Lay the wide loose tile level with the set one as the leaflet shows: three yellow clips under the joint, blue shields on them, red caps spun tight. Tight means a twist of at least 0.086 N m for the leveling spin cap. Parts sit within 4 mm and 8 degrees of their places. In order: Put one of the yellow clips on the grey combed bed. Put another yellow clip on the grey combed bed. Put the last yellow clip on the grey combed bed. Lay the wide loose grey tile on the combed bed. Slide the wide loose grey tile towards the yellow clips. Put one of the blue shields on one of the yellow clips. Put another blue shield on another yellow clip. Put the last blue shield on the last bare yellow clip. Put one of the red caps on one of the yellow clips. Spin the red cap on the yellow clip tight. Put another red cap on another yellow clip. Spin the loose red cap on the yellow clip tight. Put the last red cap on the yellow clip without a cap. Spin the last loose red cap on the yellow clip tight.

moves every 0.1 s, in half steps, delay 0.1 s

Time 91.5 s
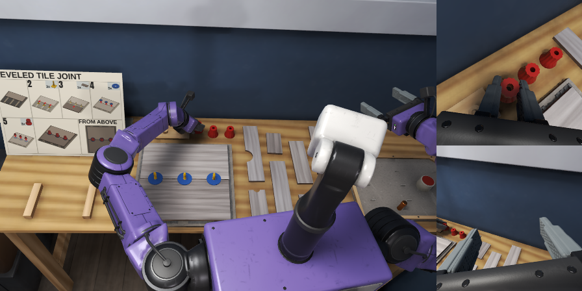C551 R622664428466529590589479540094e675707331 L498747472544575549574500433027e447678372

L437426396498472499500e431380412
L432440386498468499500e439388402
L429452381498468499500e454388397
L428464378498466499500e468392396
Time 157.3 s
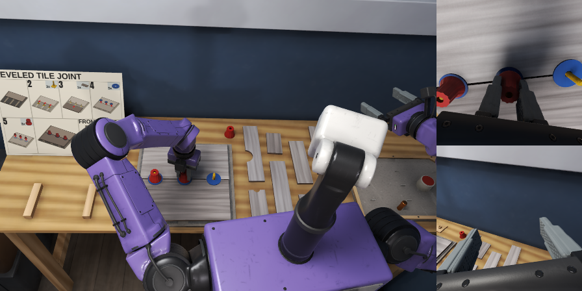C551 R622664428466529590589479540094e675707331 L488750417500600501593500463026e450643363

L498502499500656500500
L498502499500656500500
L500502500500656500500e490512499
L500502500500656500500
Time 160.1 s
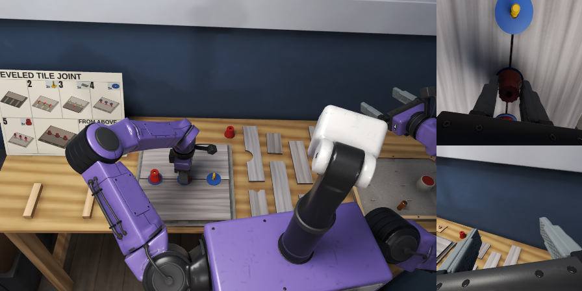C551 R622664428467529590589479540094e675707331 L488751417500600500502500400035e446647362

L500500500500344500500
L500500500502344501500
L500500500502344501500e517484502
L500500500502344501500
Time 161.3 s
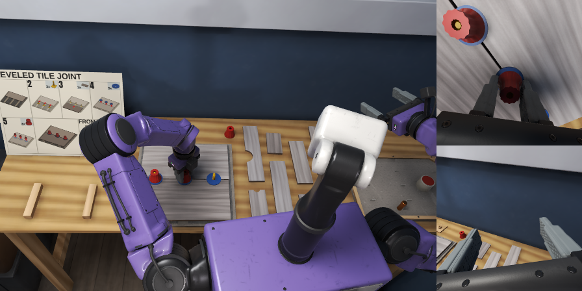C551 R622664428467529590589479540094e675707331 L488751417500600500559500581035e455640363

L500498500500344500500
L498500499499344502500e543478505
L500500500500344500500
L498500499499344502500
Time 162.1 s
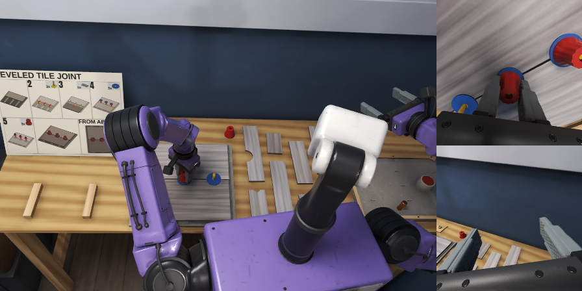C551 R622664428467529590589479540094e675707331 L488750417500600500420500560027e467633364

L500500500500506500500
L500502500500548500500e487504500
L500502500500594500500
L498502499500630500500
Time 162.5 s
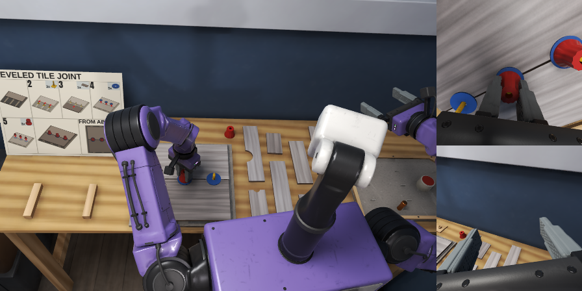C551 R622664428466529590589479540094e675707331 L488750417500600500424500565026e467633364

L498502499500648500500
L498502499500654500500e457522498
L500502500498654499500
L500502500500654500500
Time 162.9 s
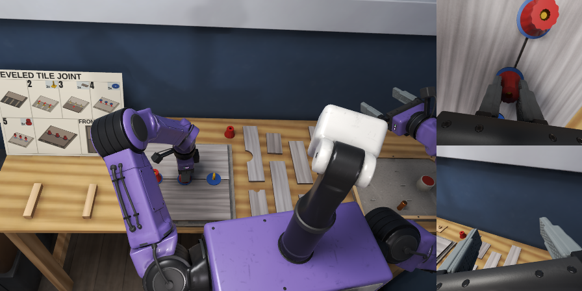C551 R622664428466529590589479540094e675707331 L488751417499600500490500599026e461636364

L500502500498654499500
L498502499500656500500e469520497
L498502499500656500500
L500502497500656500500
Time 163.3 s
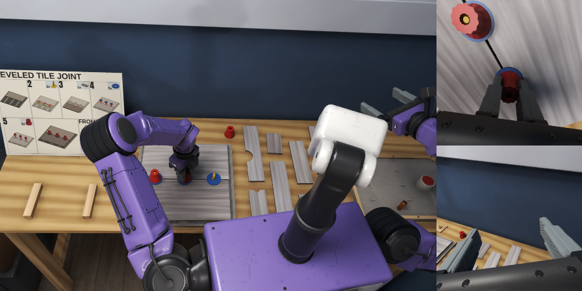C551 R622664428466529590589479540094e675707331 L488751417500600500566500575026e455640363

L500502497498654499500
L500502497498654499500e479518497
L500502497498654499500
L500502497500656500500
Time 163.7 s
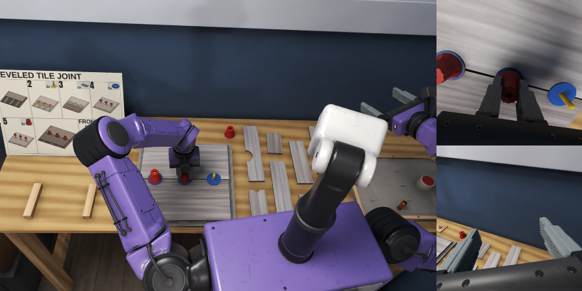C551 R622664428466529590589479540094e675707331 L488751417500600500600500502026e451642363

L500502497500656500500
L500502497500656500500
L498502499498656499500
L498502499498654499500e489512498
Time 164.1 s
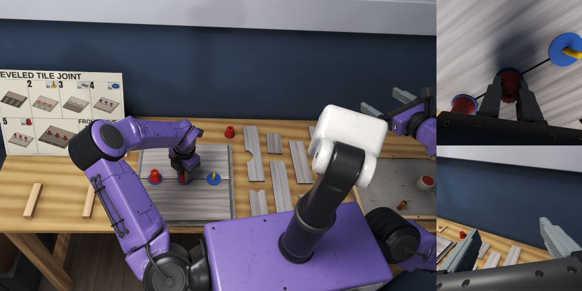C551 R622664428466529590589479540094e675707331 L488751417500600501569501428026e448645363

L498502499498654499500
L498502499500654500500
L498502499500656500500
L498502499500656500500
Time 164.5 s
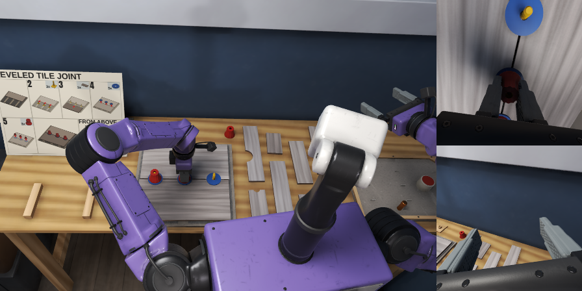C551 R622664428466529590589479540094e675707331 L488751417500600500495500400026e446647362

L498502499500656500500
L498502499500656500500e496506502
L500502500500656500500
L500502500500656500500
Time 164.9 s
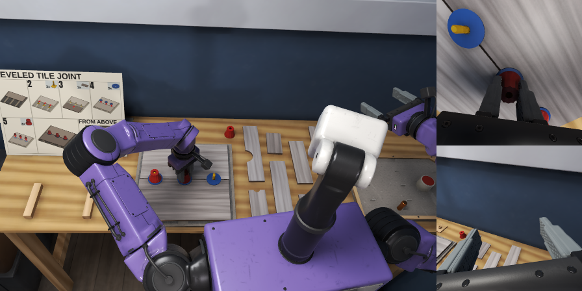C551 R622664428466529590589479540094e675707331 L488751416500600500423500436026e444649362

L500502500500648500500
L500502500500610500500
hold
hold
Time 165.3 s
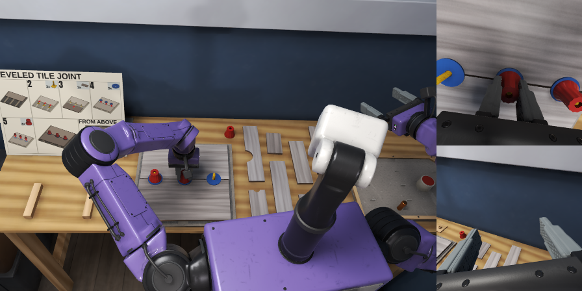C551 R622664428466529590589479540094e675707331 L488751416500600500400500504026e444650362

hold
hold
hold
L500502500500454500510
L500502500500408500500e507494501
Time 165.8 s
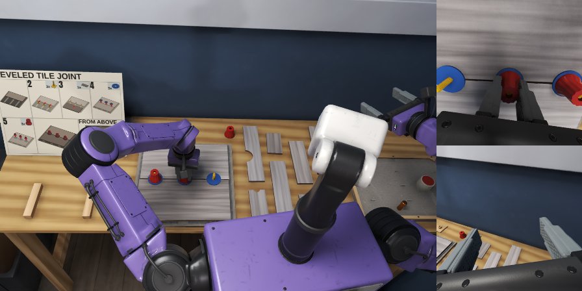C551 R622664428466529590589479540094e675707331 L488751416500600500401500511026e444650362

L500502500500368500500
L500500503500352500500
L500498500500346500500
L500498500500346500500
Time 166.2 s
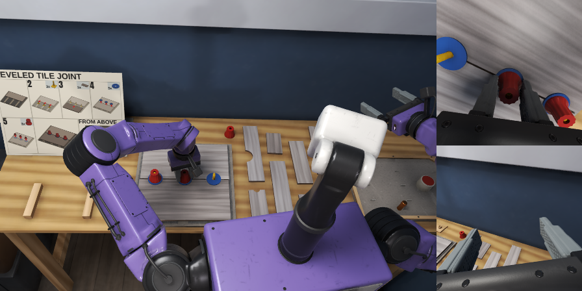C551 R622664428467529590589479540094e675707331 L488751416500600500410500457036e445649362

L500500500500346500500e510486501
L500500500500346500500
L500500500500344500500
L500500500500344500500
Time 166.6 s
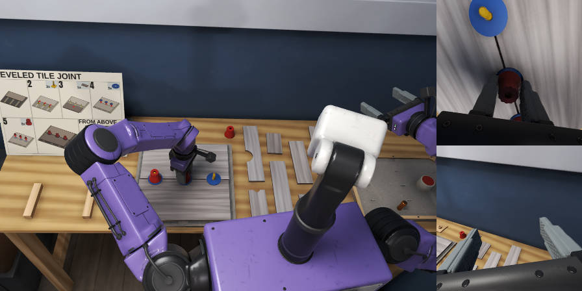C551 R622664428467529590589479540094e675707331 L488751416500600500469500405036e446648362

L500500500500344500500
L500500500500346500500e511488502
L500500500500346500500
L500500500500346500500
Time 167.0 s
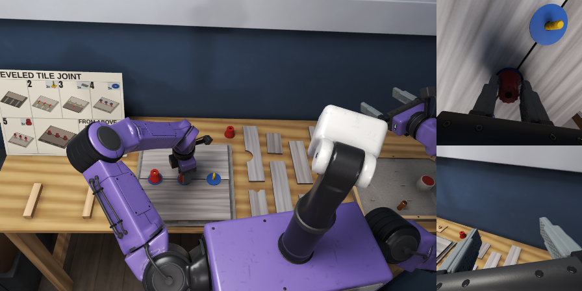C551 R622664428467529590589479540094e675707331 L488751417500600500549500413036e447646363

L500500500500346500500
L500498500500346500500e520482501
L500500500500344500500
L500500500499344502500
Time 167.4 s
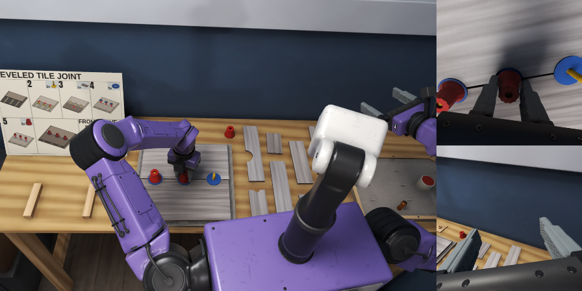C551 R622664428467529590589479540094e675707331 L488751417500600500597500477036e449644363

L500500500499344502500
L500498500499346502500e526480504
L500500500500346500500
L498500499500346500500
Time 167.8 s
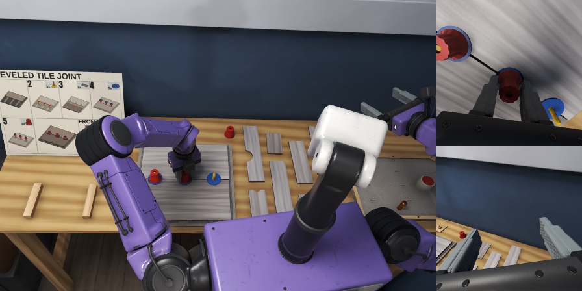C551 R622664428467529590589479540094e675707331 L488751417500600500583500556036e453642363

L498500499500346500500e534478503
L498500499499346502500
L500500500499346502500
L500500500499344502500
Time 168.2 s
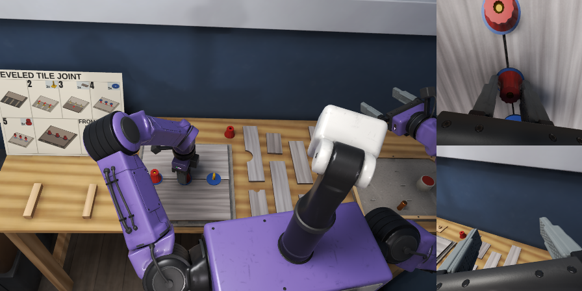C551 R622664428467529590589479540094e675707331 L488751416500600500516500599036e457638364

L500498500500344500500
L500500500500352500495
L500500500500392500500
L500500500500440500493
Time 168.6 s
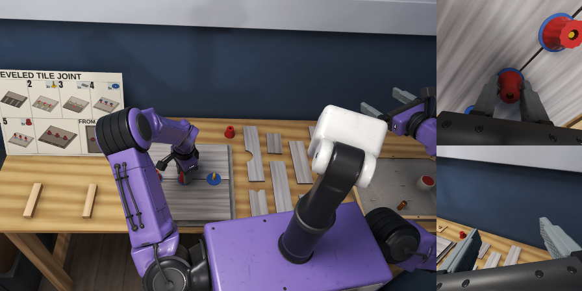C551 R622664428467529590589479540094e675707331 L488751416500600500438500579031e463635364

L500500500500478500500
L498502499500506500500
L498502499500550500500e492504501
L498502499500594500497
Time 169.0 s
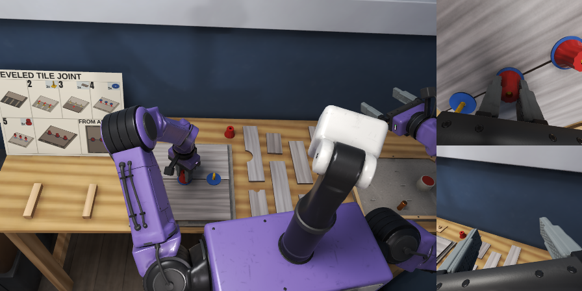C551 R622664428466529590589479540094e675707331 L488751417500600500420500561026e465634364

L498502499500630500500
L500502500500648500500
L500502500500654500500
L500502500500656500493
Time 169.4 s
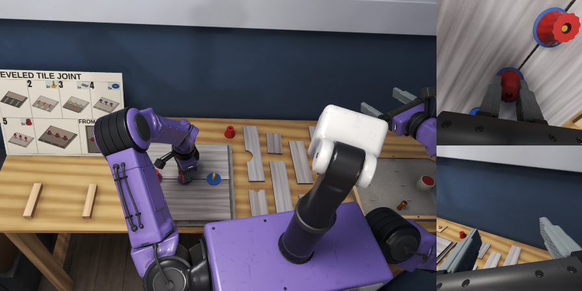C551 R622664428466529590589479540094e675707331 L488751417500600500464500593026e461636364

L500502500500656500500e467522498
L500502500500656500500
L500502500500656500500
L498502499500648500500
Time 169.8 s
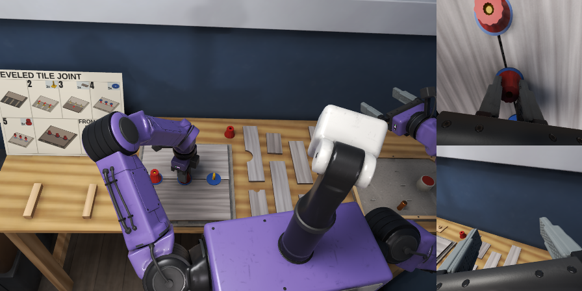C551 R622664428466529590589479540094e675707331 L488751417500600500544500590026e455640364

L498502499500610500500
hold
hold
hold
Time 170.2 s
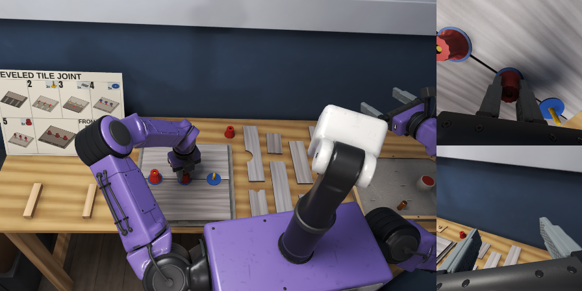C551 R622664428466529590589479540094e675707331 L488751417500600500590500544026e452642363

hold
hold
L500502500500516500500
L500502500500534500500
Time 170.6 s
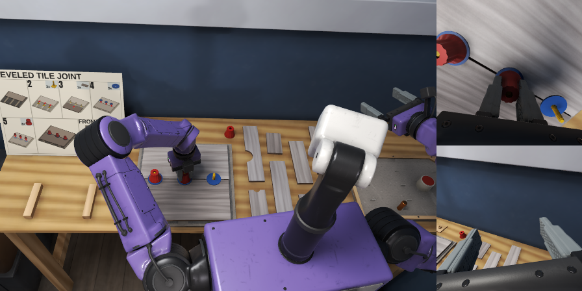C551 R622664428466529590589479540094e675707331 L488751417500600500591500541026e451642363

L500502500500548500500
L498502499500554500500e497504500
L498502499500554500500
L498502499500554500500
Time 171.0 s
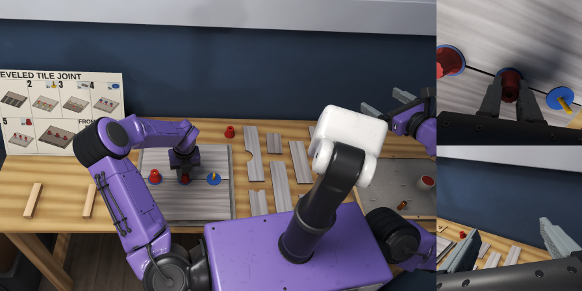C551 R622664428466529590589479540094e675707331 L488751417500600501598500518026e451643363

L498502499500554500500
L498502499500556500500
L498502499500556500500
L498502499500556500500
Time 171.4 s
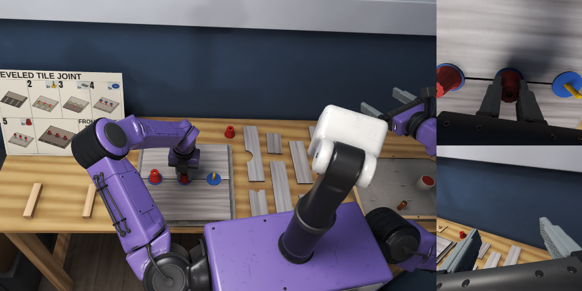C551 R622664428466529590589479540094e675707331 L488751417500600501599500488026e450644363

L498502499500556500500
L498502499500556500500
L498502499500556500500
L498502499500556500500
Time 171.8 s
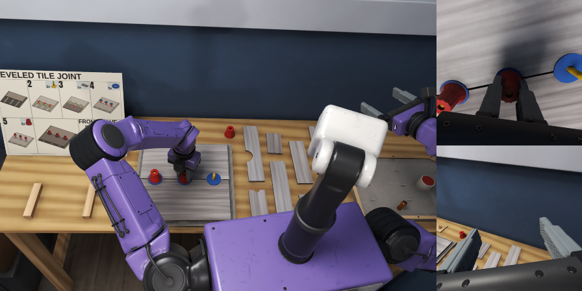C551 R622664428466529590589479540094e675707331 L488751417500600501591500459026e449645363

L498502499500556500500
L498502499500556500500
L500500500500496500500
hold
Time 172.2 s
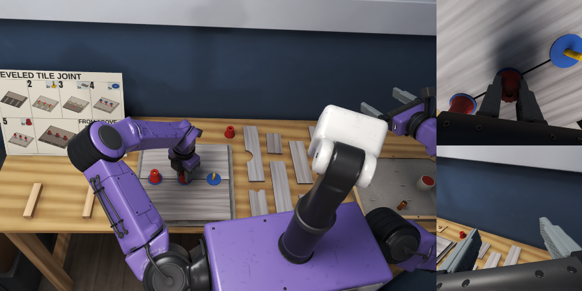C551 R622664428466529590589479540094e675707331 L488751417500600501576500435026e447646362

hold
L500500500
hold
L500500500500496500516
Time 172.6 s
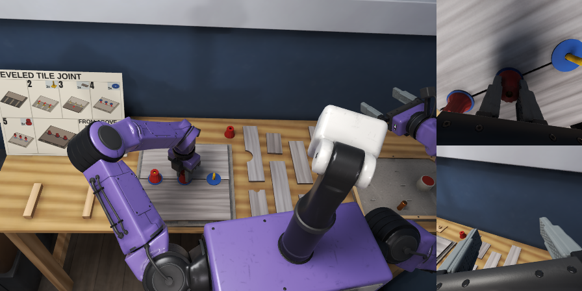C551 R622664428466529590589479540094e675707331 L488751417500600501583500444026e447646362

hold
hold
hold
L500496500
L500470503
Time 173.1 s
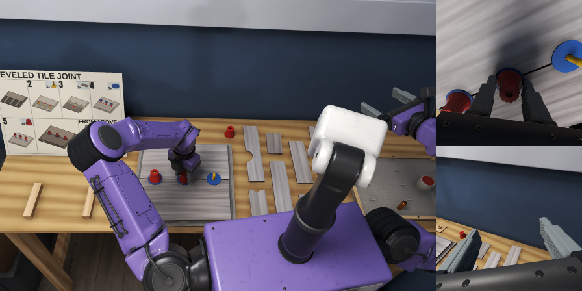C551 R622664428466529590589479540094e675707331 L488751417500600501584500445042e447646363

L505442507503498500503
L527434536512494495500
L552444568523490488503
L574464598533486483500e527502523
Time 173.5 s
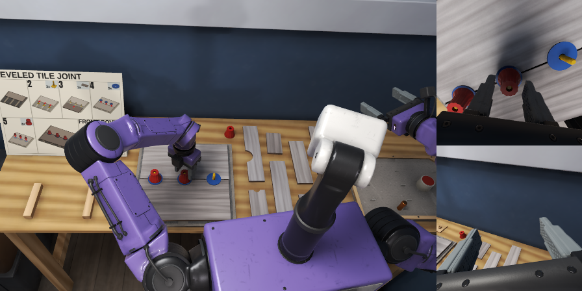C551 R622664428466529590589479540094e675707331 L489745418501600502584501446045e447643360

L584478614538484480503e537512534
L588488621540484479500e544516541
L591494621542482478503e549522545
L591498621542482478500e555526547
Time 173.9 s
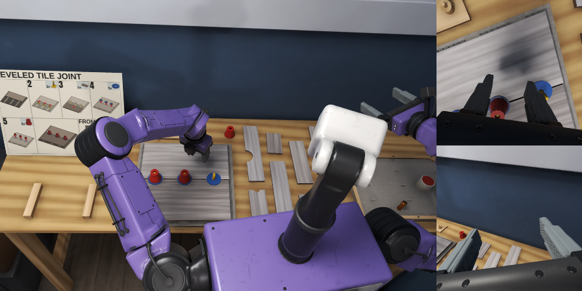C551 R622664428467529590589479540094e675707331 L500740434509598520588502453051e452644365

L591502621542482478500e562530548
L591506621542484478500e572532549
L588512621542484478500
L578526609534486482500
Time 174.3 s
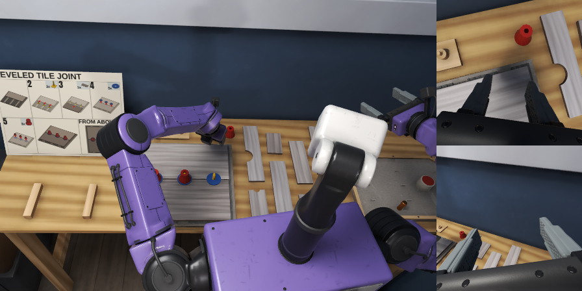C551 R622664428467529590589479540094e675707331 L514740452516590541593501462054e461648372

L561540592526490485500
L539538562
L520526535
hold
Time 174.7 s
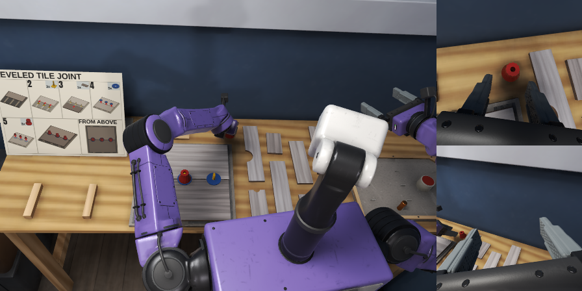C551 R622664428467529590589479540094e675707331 L525745467520581555595499468054e472656379

L502504504503500500500
hold
hold
L505514510502502501500
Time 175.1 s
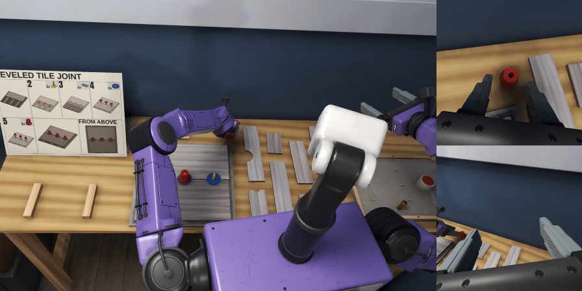C551 R622664428467529590589479540094e675707331 L526746469520580556595498468054e473658380

L510526519503502503489
L513540527
L514544530502502501490
L512540529
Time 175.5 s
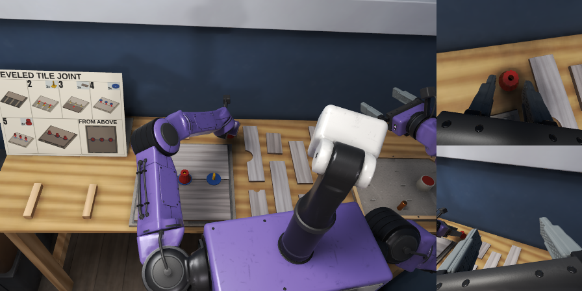C551 R622664428467529590589479540094e675707331 L527749471520580557594500467043e475661381

L509532523
L504520514
L502510507
hold
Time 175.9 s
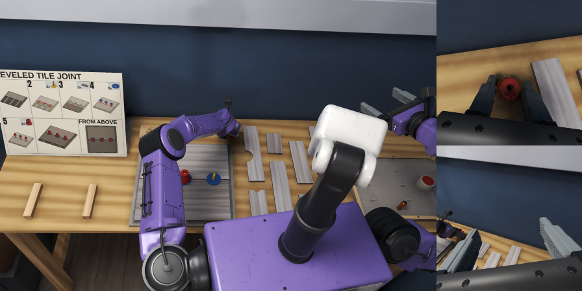C551 R622664428467529590589479540094e675707331 L528755475520580557594500467042e478669383

L502500501502500501480
L500500500
hold
hold
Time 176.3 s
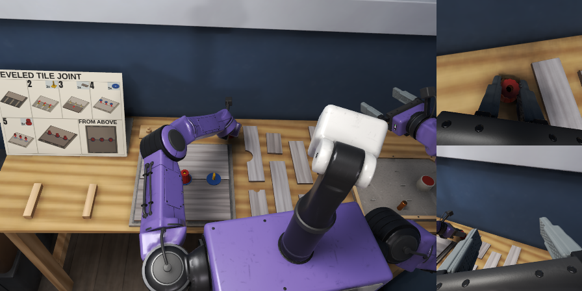C551 R622664428466529590589479540094e675707331 L529755475520579557594500467027e478669383

L500500500500500500493
L500500500500500500504
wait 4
L498468499
L498438490
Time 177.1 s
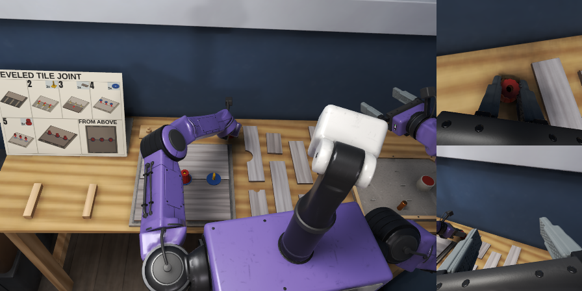C551 R622664428466529590589479540094e675707331 L529755475520579557594501467027e479669383

L489416461
L480420425e462390462
L471434393e457378449
L465448372e459380441
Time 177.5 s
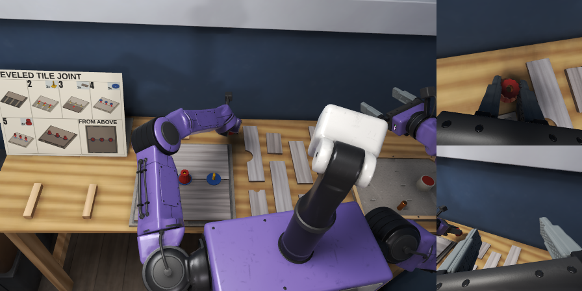C551 R622664428466529590589479540094e675707331 L527744469520579558594501467027e475659380

L463462362e453394435
L463470360e445412432
L462476357
L462480357
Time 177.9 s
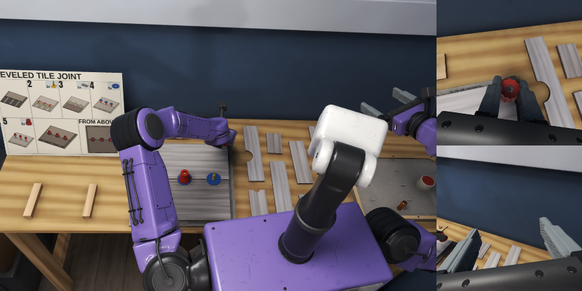C551 R622664428466529590589479540094e675707331 L521738449520579558594501467027e468642371

L462486357
L464492361
L471510383
L478526412
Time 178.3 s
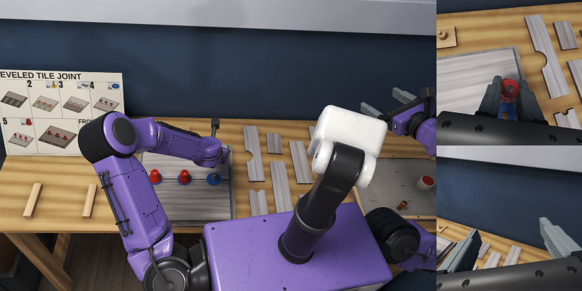C551 R622664428466529590589479540094e675707331 L515735428520579558594501467027e456635360

L488528447
hold
hold
hold
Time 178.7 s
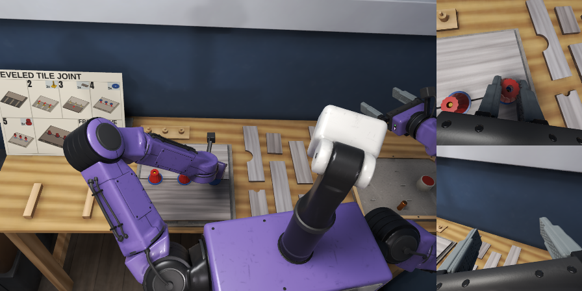C551 R622664428466529590589479540094e675707331 L513739419520579557594501467027e449637357

hold
hold
L500502500
L500506500
L501510498500502500500
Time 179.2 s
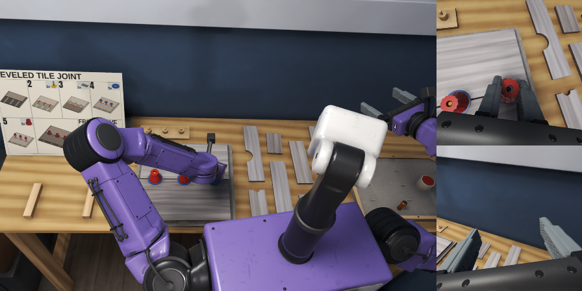C551 R622664428466529590589479540094e675707331 L513739419520580557594501467027e449637357

L501512498
L500514497
L500514500
L498516499
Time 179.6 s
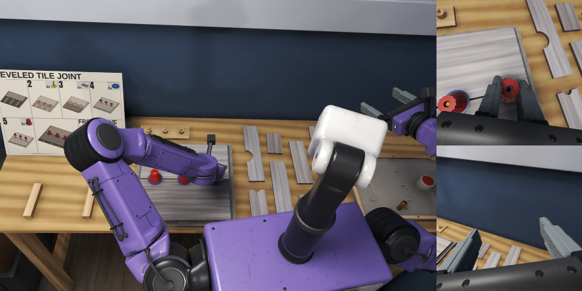C551 R622664428466529590589479540094e675707331 L513741419520580557594501466027e449639358

L500516500
L500516500
L500516500
L500516500
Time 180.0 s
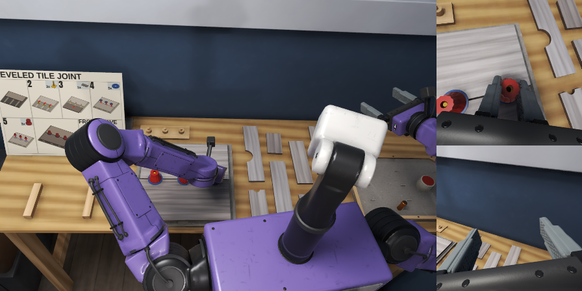C551 R622664428466529590589479540094e675707331 L513743419520580557594501466027e448641360

L500516500
L500516500
L500516500
L500516500
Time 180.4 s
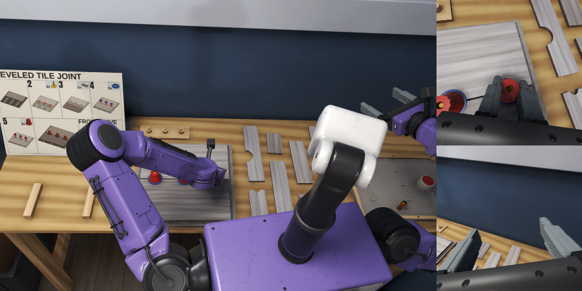C551 R622664428466529590589479540094e675707331 L513746419520580557594501466027e448643361

L500512500
L500500500
hold
hold
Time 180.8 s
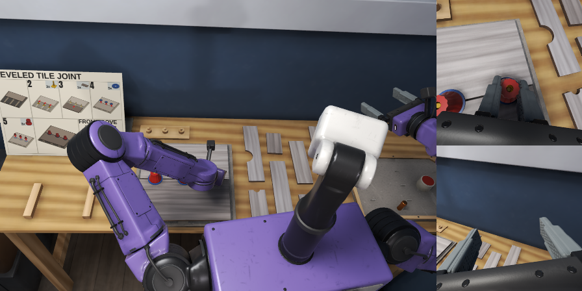C551 R622663428466529590589479540094e675707331 L513747419520579558594501466027e448644362

hold
hold
hold
L498500499500500500514
L498500499500500500510
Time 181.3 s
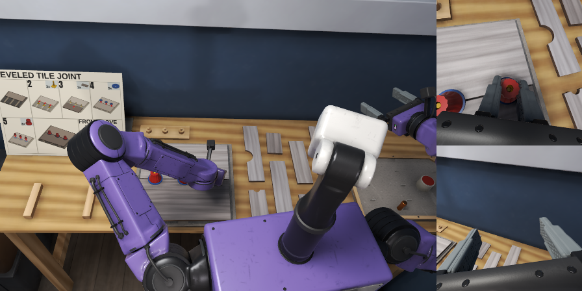C551 R622664428467529590589479540094e675707331 L513747419520579557594501466027e448644362

hold
hold
hold
L500502500492498501500
L498504499480494504500
